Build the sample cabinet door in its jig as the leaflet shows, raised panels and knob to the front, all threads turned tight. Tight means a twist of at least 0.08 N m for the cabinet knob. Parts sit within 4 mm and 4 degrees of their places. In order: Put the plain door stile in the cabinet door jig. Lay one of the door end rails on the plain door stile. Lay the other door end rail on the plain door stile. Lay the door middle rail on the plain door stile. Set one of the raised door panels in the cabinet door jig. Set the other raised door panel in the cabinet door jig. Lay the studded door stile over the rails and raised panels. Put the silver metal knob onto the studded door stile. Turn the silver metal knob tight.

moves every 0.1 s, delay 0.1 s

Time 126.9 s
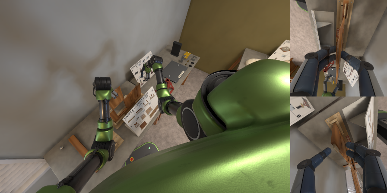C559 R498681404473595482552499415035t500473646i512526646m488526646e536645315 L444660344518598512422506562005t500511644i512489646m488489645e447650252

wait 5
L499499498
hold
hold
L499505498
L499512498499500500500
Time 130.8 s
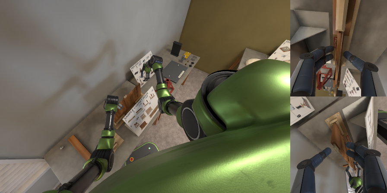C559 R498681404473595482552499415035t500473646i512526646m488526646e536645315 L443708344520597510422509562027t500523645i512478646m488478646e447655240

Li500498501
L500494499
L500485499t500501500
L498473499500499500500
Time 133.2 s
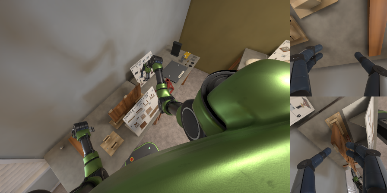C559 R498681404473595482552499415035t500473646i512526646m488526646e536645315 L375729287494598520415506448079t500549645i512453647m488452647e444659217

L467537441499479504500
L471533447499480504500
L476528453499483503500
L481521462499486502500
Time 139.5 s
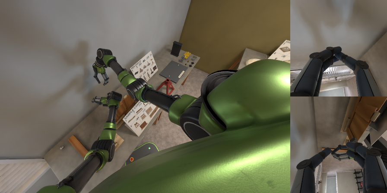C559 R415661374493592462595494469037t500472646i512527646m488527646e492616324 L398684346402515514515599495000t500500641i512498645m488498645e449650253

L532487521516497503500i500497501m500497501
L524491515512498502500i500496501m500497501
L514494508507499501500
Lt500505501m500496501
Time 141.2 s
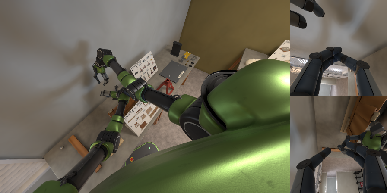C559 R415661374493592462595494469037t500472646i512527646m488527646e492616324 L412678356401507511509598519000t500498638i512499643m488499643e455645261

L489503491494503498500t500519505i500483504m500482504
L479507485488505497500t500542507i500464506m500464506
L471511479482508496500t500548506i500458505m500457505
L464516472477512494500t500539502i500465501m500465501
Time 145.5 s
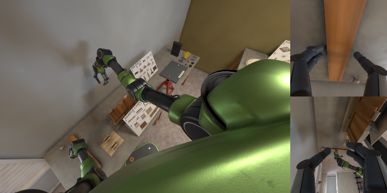C559 R415661374493592462595494469037t500472646i512527646m488527646e493616325 L360759257482597514440500420073t500546646i512456647m488455647e438659219

Li500505500m500504500
Lt500495500i500505500m500504500
Lt500495500i500505500m500504500
Lt500495500i500505500m500505500
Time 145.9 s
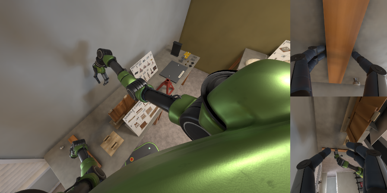C559 R415661374493592462595494469037t500472646i512527646m488527646e492616325 L359760257482597514440500420064t500541646i512459647m488459647e438659219

L501499499t500495500i500505500m500505500
L501498499t500495500i500505500m500505500
Lt500499500i500505500m500505500
L500498500i500505500m500506499
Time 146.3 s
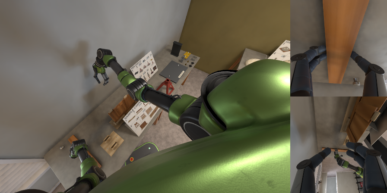C559 R415661374493592462595494469037t500472646i512527646m488527646e492616325 L360760257482597514440500420056t500536646i512463647m488464647e438659219

Lt500494499m500505499
Lt500478494i500514497m500514496
L501498500t500466488i500522494m500523494
Lt500463485i500527492m500528492
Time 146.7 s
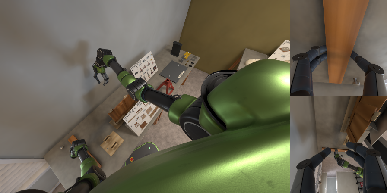C559 R415661374493592462595494469037t500472646i512527646m488527646e492616325 L359760257482597514440500420052t500535646i512466647m488466647e438659219

Lt500465486i500529491m500530491
Lt500466487i500529492
hold
R498498496499499501500 L501494499
R492496489498498502500 L501485499
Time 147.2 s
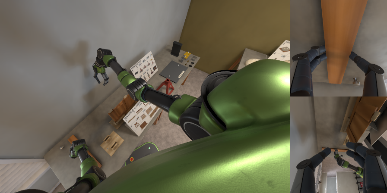C559 R415661374493592462595494469037t500472646i512527646m488527646e492616325 L360759257482597514440500420050t500533644i512465647m488465647e439659219

R484493481498497503500 L501475501501499500500
R477491473497496504500 L501466504503497501500
R472489469497495505500 L503458509507493502500
R470488467497494505500 L504451516511488504500
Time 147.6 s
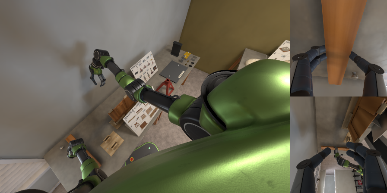C559 R409659367492591459596496472037t500472646i512527646m488527646e490616323 L360751258481597515442501419050t500533644i512465647m488465647e442659216

R474490470497495504500 L506444522515484505500
R479492475498496504500 L507438528518481506500
R487494484498497503500 L507435532521478507500
R494496491 L507434535523476508500
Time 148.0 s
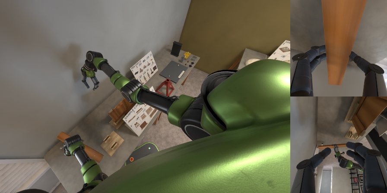C559 R399656358490589456598500478037t500472646i512527646m488527646e486614320 L361732267471591528458514410050t500533644i512465647m488465647e448659212

L506438538525474510500
L506443540526473512500
R502499499 L506452541526472514500
L506460540525473516500
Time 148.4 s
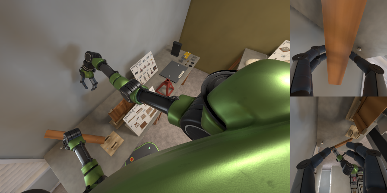C559 R398655357490589455598501479037t500472646i512527646m488527646e485613320 L362709282445573541486540409050t500533644i512465647m488465647e451659208

L509467540525474516500
L512471540525476516500
L518474541527478515500
L523475542528479514500
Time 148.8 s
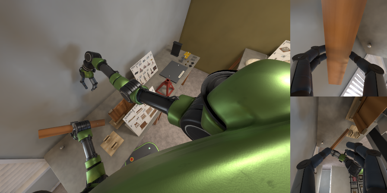C559 R398655357490589455598501479037t500472646i512527646m488527646e485613320 L365698296421548538502564423050t500533644i512465647m488465647e449659211

L529474544529479513500
L534472547531479511500
L538470550532480510500
L541468552533480509500
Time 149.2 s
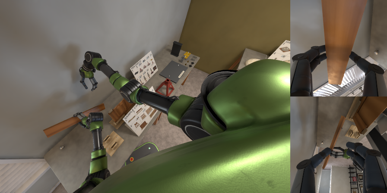C559 R398655357490589455598501479037t500472646i512527646m488527646e485613320 L374689310408526531507585448050t500533644i512465647m488465647e447659217

L541467551533480508500
L539468549532481507500
L535471543530483507500
L530475537526486507500
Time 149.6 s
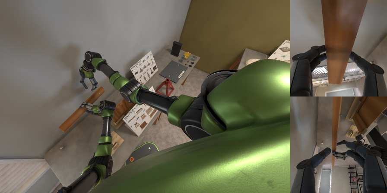C559 R398655356490589455598501479037t500472646i512527646m488527646e485613319 L387678327401508514506599485050t500533644i512465647m488465647e446657233

L524480528522489506500
L518484520517492504500
L512489513511495502500
L506493506506498501500
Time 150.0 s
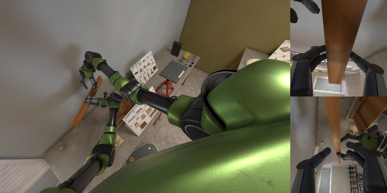C559 R398655356490589455598501479037t500472646i512527646m488527646e485613319 L395672336400499502499599511050t500533644i512465647m488465647e449653246

L502497501
hold
hold
Lt500466488i500529491
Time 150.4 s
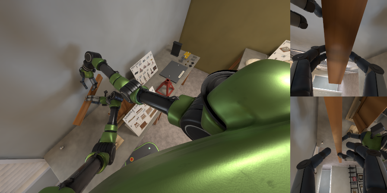C559 R398655356490589455598501479037t500472646i512527646m488527646e485613319 L396671338400498501498599514050t500533644i512465647m488465647e449652248

L501499499
R502499499
L501499498
hold
R502499499
hold
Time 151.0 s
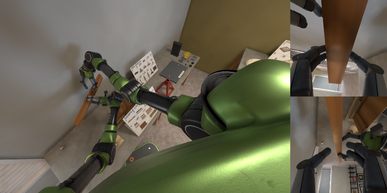C559 R398655356490589455598501479037t500472646i512527646m488527646e485613319 L396671338400498501498599514050t500533644i512465646m488465647e449652248

hold
R500504495500500499500
R499510491
R498516488500500498500
R498518488
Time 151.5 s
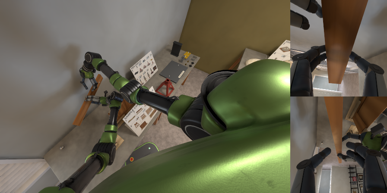C559 R398657355490589455598500479037t500472646i512527646m488527646e485614319 L396671338400498501498599514050t500533644i512465646m488465647e449652248

R498518488500501499500
R499517488t500505500i500496500m500496500
R500516490i500495500m500495500
R500513491t500505500
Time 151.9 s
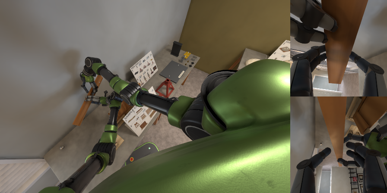C559 R397664351491589454598498479034t500474646i512525646m488525646e485617316 L396671338400498501498599514050t500533644i512465646m488465647e449652248

R501508494t500505500i500495500m500495500
R501504496t500505500i500495500m500495500
Rt500505500m500495500
Rt500505500i500495500m500495500
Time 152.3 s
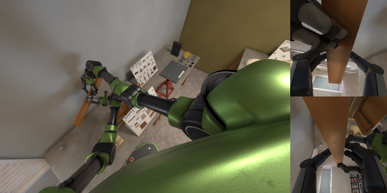C559 R397667350491589454598499478023t500480646i512520646m488520646e485618315 L396671338400498501498599514050t500533644i512465646m488465647e449652248

Rt500505500i500495500m500495500
Rt500501500m500495500
Rt500506498i500496499m500496499
Rt500519491i500487495m500487495
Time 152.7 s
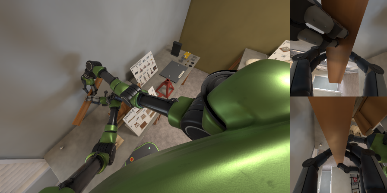C559 R397667350491589455598499478016t500482646i512516647m488516647e485618315 L396671338400498501498599514050t500533645i512466646m488465647e449652248

Rt500531482i500479489m500478489
Rt500533480i500475487m500475487 Lt500474492i500523494m500523494
Rm500475487 L501499499t500491499i500508499m500508499
Rt500531482 Lt500501500i500499500m500499500
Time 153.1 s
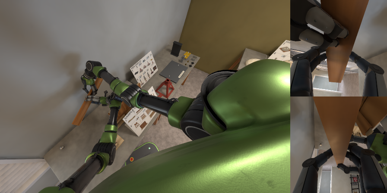C559 R397667350491589454598499478012t500486644i512515646m488515646e485618315 L396671338400498501498599514050t500533645i512465646m488465647e449652248

Ri500475488 Lt500502500i500498500m500498500
Lt500502500i500497500m500497500
Lt500503500i500496500m500496500
Lt500513500i500489500m500489500
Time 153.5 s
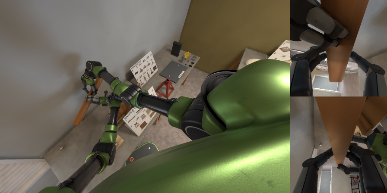C559 R397667350491589455598499478012t500486644i512515646m488515646e485618315 L396671338400498501498599514056t500536645i512463646m488463647e449652248

Lt500513500i500491500m500491500
Lt500509500
hold
hold
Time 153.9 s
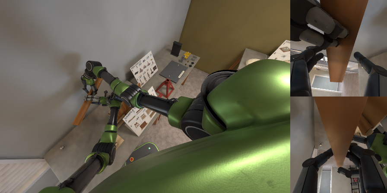C559 R397667350491589455598499478012t500486644i512515646m488515646e485618315 L396671338400498501498599514077t500548645i512454646m488454647e449652248

hold
L503499498
L510499496
L519499493501501501500
L526494487502505504500
R502499499 L529487480504510508500
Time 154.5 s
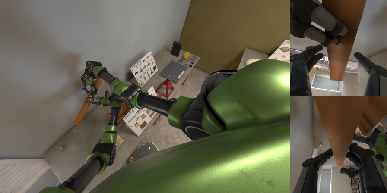C559 R397667350491589455598499478012t500486644i512515646m488515646e485618315 L400671336400498501498599514077t500548645i512454646m488454647e451653245

R509503501499500499500 L524474472507517513500
R517508503 L515460466510521516500
R528513507498501498500 L498447468512522516500
R538515511497502498500 L482440475512518513500
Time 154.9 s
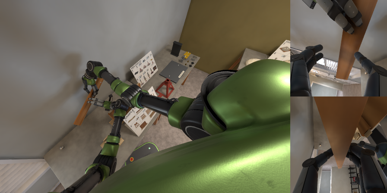C559 R399669350492588454598498479012t500486644i512515646m488515646e486619315 L406663329402486517490597522078t500548645i512454646m488454647e450657230

R550514516495505498500 L462442488510510508500
R560510520494508499500 L447450499507502502500
R569506523494511501500t500530483m500474487 L436465509502493495500
R575503523494513502500 L432482514498485490500
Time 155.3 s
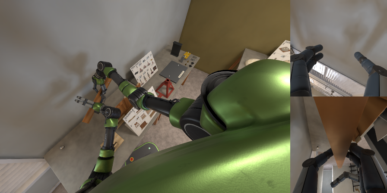C559 R417674357490586450596495472012t500486644i512515646m488515646e500631316 L393642325408474528485592536078t500548645i512454646m488454647e448659220

R578502522495515502500 L436504516494479487500
R577501519496516502500 L443521517491476486500
R573501516497516502500 L458533515489477486500
R566502513498515502500 L473536512489480487500
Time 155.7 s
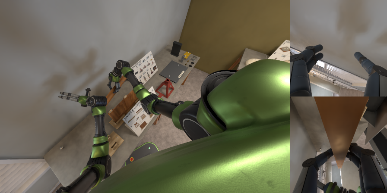C559 R439675363480583448590495458012t500486644i512515646m488515646e513640313 L373643329401486510490595528078t500548645i512454646m488454647e444656235

R553506510498512501500 L488532508490485489500
R540510507499509501500 L496525505492489491500
R524514504 L500514502495494494500
R513515501500503500500 L500506500
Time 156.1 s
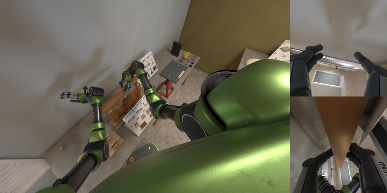C559 R460677368469582451582496443012t500486644i512515646m488515646e526647307 L366656333401500489499599514078t500548645i512454646m488454647e439650252

R505511499
hold
R500500499
hold
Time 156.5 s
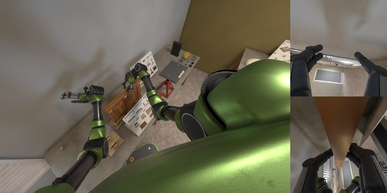C559 R462681368469582451581496442012t500486644i512515646m488515646e527648306 L366657333401502488500599512078t500548645i512454646m488454647e439649253

hold
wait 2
R499498499
Rm500473486
hold
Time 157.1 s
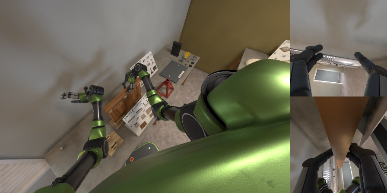C559 R462681369469582451581496442012t500486644i512515646m488515646e527648306 L366657333401502488500599513078t500548645i512454646m488454647e439649253

hold
R499502499499499500500
R499505499498498500500
R498508499498497500500
R498509499498497500500
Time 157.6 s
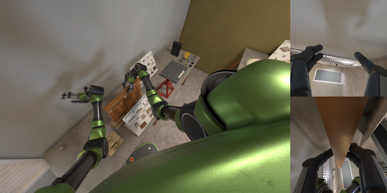C559 R461682369470581450582495443012t500486644i512515646m488515646e526647307 L366657333401502488500599513078t500548645i512454646m488454647e439649253

R499508499
R500506500
R500504499t500529484i500474487
R500504499
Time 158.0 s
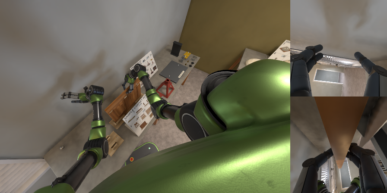C559 R461685369471580448583494445012t500486644i512515646m488515646e526646308 L366657333401502488500599513078t500548645i512454646m488454647e439649253

R500505498
R500506499
R501507499
R501508499
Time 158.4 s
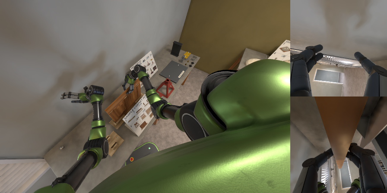C559 R461687369471580448583494445012t500486644i512515646m488515646e526647308 L366657333401502488500599513078t500548645i512454646m488454647e439649253

R501508499
R500508499
R500507499
R500506499
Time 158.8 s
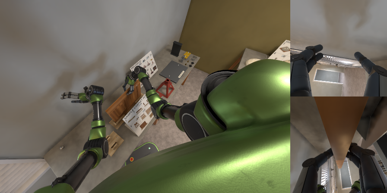C559 R461691369471580448583494445012t500486644i512515646m488515646e526647308 L366657333401502488500599513078t500548645i512454646m488454647e439649253

R500504499
hold
hold
hold
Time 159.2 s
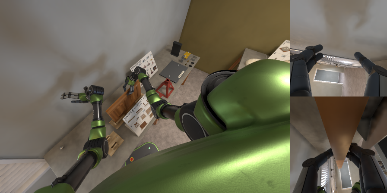C559 R461692369471580448583495445012t500486644i512515646m488515646e526646309 L366657333401502488500599513078t500548645i512454646m488454647e439649253

Rt500522489i500480491m500479490 L495506494503499497500t500495500i500505500m500504500
R501499499t500508497i500493497m500492497 L490513487505499494500t500487500i500512500m500512500
R501491498t500499500i500501500m500501500 L482522478509498489500i500512500
R501481498t500498500i500502500m500502500 L476528470512498486500t500495500i500504500m500504500
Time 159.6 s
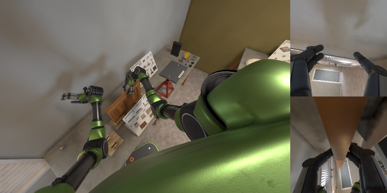C559 R461692369471580448583495445013t500485644i512515646m488515646e526646309 L365659331401505487503599515069t500544645i512458646m488457647e438650252

R500468501501501502500t500497500i500503500m500503500 L470535462515497482500t500484497i500512498m500512498
R499459505502501503500t500497500i500504500m500504500 L467541455518496480500t500495500i500504500m500504500
R499451513504503506500t500491500i500509500m500509500 L463545451520496478500t500484497i500513498m500513498
R498445521506504508500i500507500 L462548448521496477500t500506502i500497501m500497501
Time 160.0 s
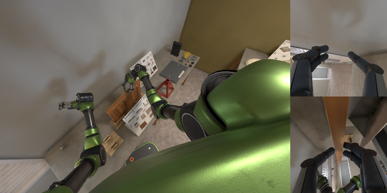C559 R461684370469580449583497444020t500481645i512519646m488518647e526647308 L356671320404526487521593531043t500529644i512469646m488469646e436654242

R499443528508506511500 L461549447522495477500
R498443530509506512500t500497501m500502500 L462550446523494478500
R499449529509506512500 L463549445524493479500
R499456525508505511500 L464550444525493479500t500501500
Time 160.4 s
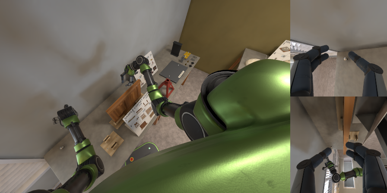C559 R460662381455580460578513439035t500473645i512526646m488526647e527643314 L341691300418557493543569558050t500534646i512467647m488467647e434657227

R500466519506504509500 L465550443525493480500
R500474513505503506500 L465549443526492481500
R500485507503502504500 L467548444525491483500
L470545447524491484500
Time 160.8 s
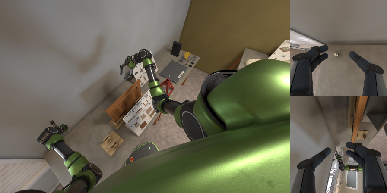C559 R459652387447578468574524437036t500473646i512526646m488526647e528642317 L330707284432573504550542576051t500535646i512466647m488466647e432658221

L475540453522491487500
L479532460519492489500
L485525468515493492500
L490517476511495495500
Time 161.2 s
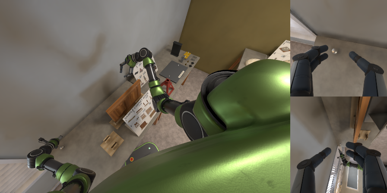C559 R459650388445577469573526437036t500473646i512526646m488526647e528642317 L321722267445581519546511588051t500535646i512466647m488466647e425656218

L495510486506497497500
hold
hold
hold
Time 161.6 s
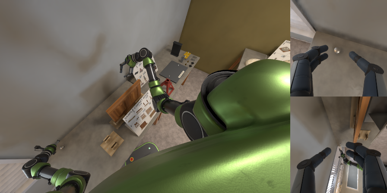C559 R459650388445577469573526437036t500473646i512526646m488526647e528642317 L318727261448582524542500591051t500535646i512466647m488466647e421655217

hold
hold
R502499499
L502499500
R502500499
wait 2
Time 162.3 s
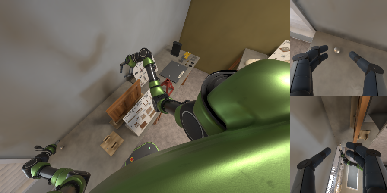C559 R459650388445577469573526437036t500473646i512526646m488526647e528642317 L318727262448582524542500591051t500535646i512466647m488466647e421655217

hold
L501500499
R501504499e499503502 L501504499e498504501
R501511499e499511502 L501511499e498512501
R501521499e499519501 L501520499e498520501
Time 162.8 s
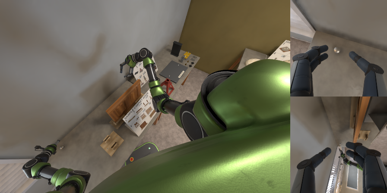C559 R459650388445577469573526437036t500473646i512526646m488526647e528642317 L318727262448582524542500591051t500535646i512466647m488466647e421655217

R501528500e500524500 L501528500e497524501
R501531500e500526500 L500530500e496525501
R501529500e500526500 L500529500e497525501
R502526499e500525501 L500525499e498526501
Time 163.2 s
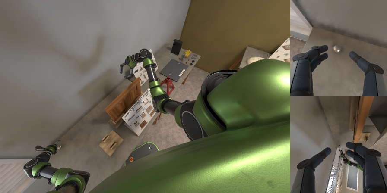C559 R459652388445577469573526437036t500473646i512526646m488526647e528642317 L318728262448582524542500591051t500535646i512466647m488466647e420655217

R502524499e499525501 L501524499e499526500
R502523499e499525502 L501523499e500526500
R501519499e499524503 L501520499e501527500
R501512499e499517503 L501512500e501520500
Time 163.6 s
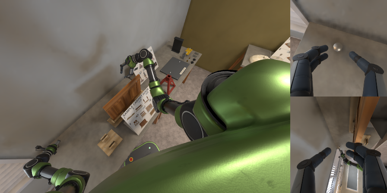C559 R459652388445577469573526437036t500473646i512526646m488526647e528641317 L318728262448582524542500591051t500535646i512466647m488466647e420654217

hold
hold
hold
L498506500
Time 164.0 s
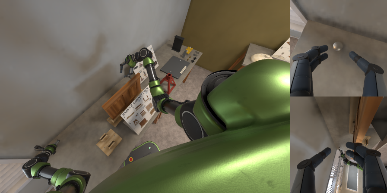C559 R459650388445577469573526437036t500473646i512526646m488526647e528642317 L318726262448582524542500591051t500535646i512466647m488466647e421655217

L493512502
L490516504
L489517504
L490516504
